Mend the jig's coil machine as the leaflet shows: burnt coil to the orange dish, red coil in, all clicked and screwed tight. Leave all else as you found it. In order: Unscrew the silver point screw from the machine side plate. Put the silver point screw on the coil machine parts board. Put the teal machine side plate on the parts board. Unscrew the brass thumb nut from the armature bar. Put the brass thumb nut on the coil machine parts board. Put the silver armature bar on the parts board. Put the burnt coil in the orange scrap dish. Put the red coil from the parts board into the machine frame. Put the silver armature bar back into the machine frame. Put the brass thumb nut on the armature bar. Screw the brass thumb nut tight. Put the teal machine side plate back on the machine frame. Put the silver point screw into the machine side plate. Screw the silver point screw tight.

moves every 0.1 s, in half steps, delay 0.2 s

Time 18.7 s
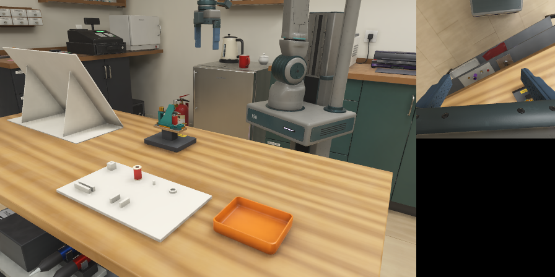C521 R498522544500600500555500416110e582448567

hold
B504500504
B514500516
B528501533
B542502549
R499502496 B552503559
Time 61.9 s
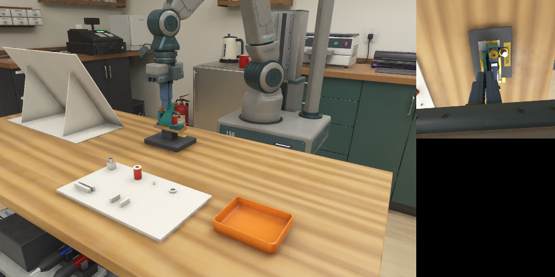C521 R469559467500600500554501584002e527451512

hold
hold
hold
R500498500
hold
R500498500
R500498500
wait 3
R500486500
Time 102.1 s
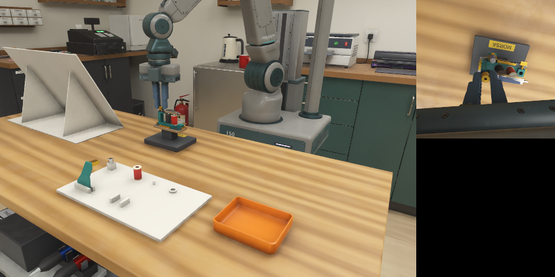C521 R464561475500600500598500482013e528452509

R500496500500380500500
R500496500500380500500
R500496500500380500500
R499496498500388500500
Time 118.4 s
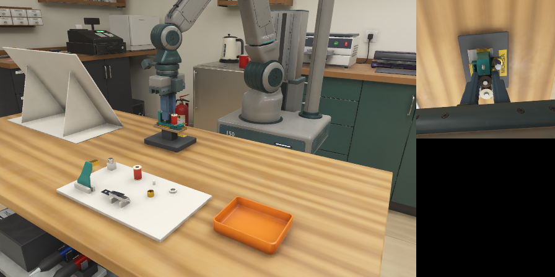C521 R470568471499600500554500584018e526452509

R501450497
R508452483
R519462463
R530478434
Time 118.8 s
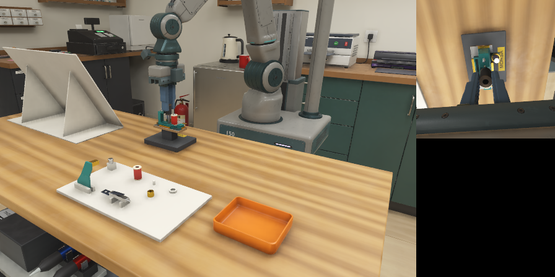C521 R470560471499600500554501584018e530451512

R540490412
R545500401
R549506399
R551510398
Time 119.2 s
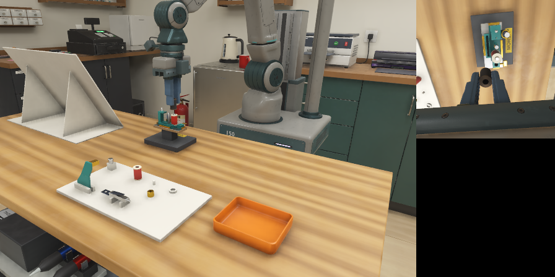C521 R476554459499600500554500584018e532450510

R548512397
R548516397
R548518397
R549518399e493526435
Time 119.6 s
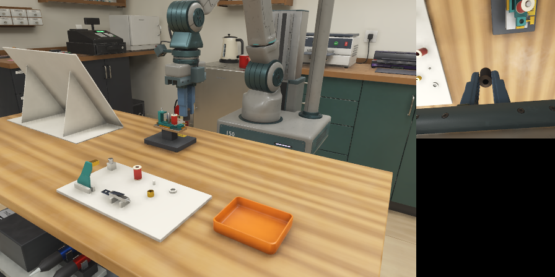C521 R487556437499600500554500584018e529453501

R547520400e496530432
R547520400e496534432
R546522398e497538429
R549524399
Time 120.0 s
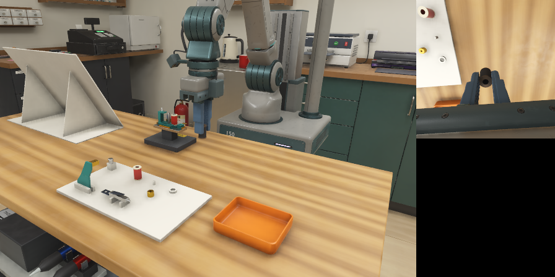C521 R498560415500600500554500584018e527459487

R549526399498498501500
R547526400
R546528403
R543532406499500498500
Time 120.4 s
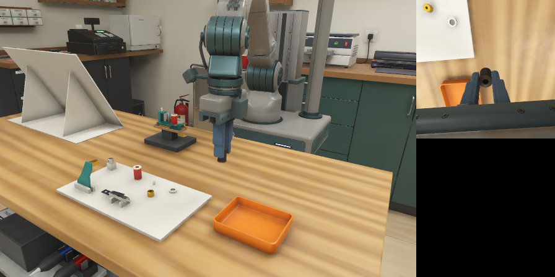C521 R509565394500600500553500585018e527468471

R540534414
R528530439
R516522467
R505512487
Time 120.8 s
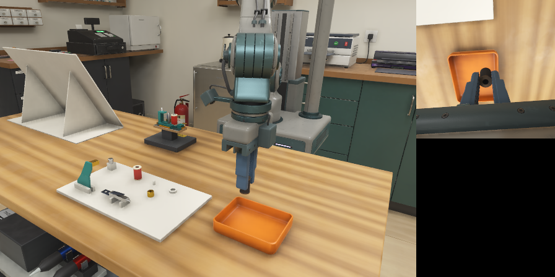C521 R518572374500600500553500585018e529481455

R502506495
hold
hold
hold
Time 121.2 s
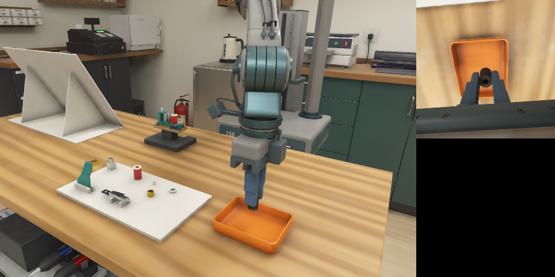C521 R521575369500600500553500585018e530486451

R500512496
R500524489
R498534490
R497532493
R499526498
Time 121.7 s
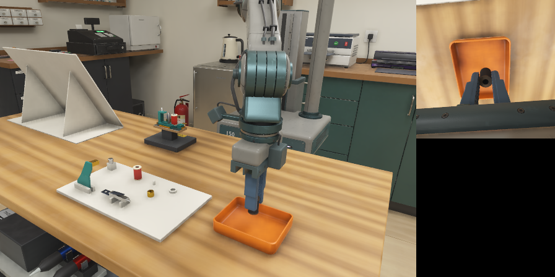C521 R521578368500600500553500585018e530488450

R501518497498500501500
R500510500
R501502502500500500512
hold
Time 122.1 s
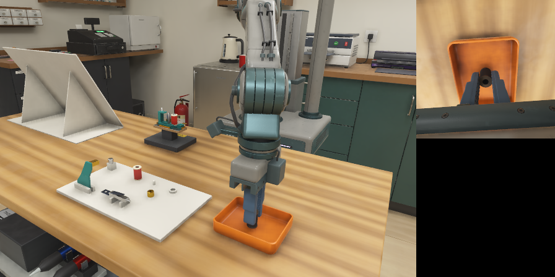C521 R521584367500600499553501585018e530491448

R500500500
hold
R500498500
R500486500
R498472501500500500503
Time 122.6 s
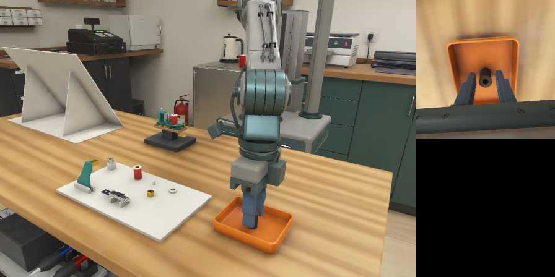C521 R521584367500600499553501585030e530491448

R490456507
R479450516
R454454534
R431464551
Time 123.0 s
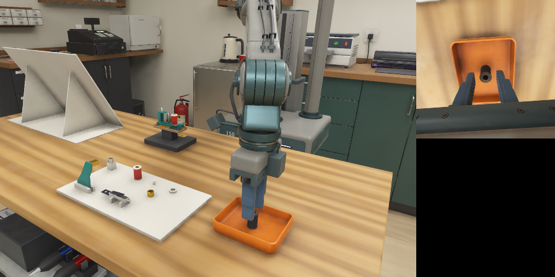C521 R520579367500600499553501585033e530488450

R413474561
R410484564
R409490567
R409494565
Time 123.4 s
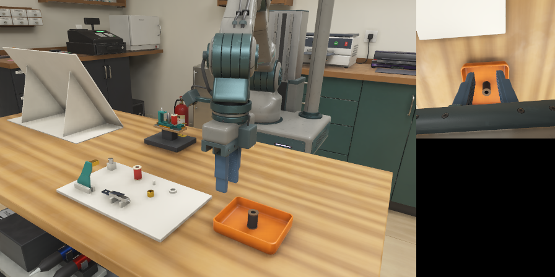C521 R506571377500600499553501585033e524481458

R409496565
R409502565
R409504565500502500500
R409508565
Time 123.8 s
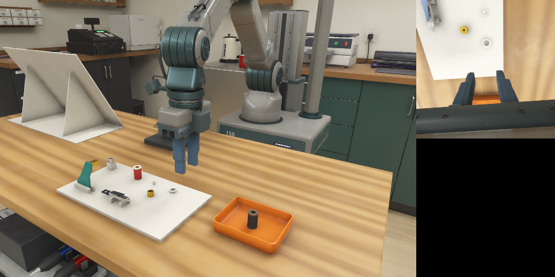C521 R487569390500600499553501585033e516476467

R414514563
R424518556
R447520539
R470518522
